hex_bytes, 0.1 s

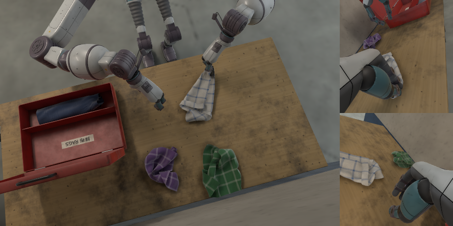R -108 1072 394, -1 100 0, 74 0 -68, 25, tips 21 35 153, 30 81 155, 5 81 155. L 154 1140 604, 0 100 -1, 62 1 79, 0, tips 20 -51 154, 30 -61 154, 5 -65 155. Base. Camera 2020, -3 96 29, 100 4 0

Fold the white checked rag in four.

8037FE808800800800C85800800800800800800800800800800800800800800800FFF800800800800800800800800800800800800
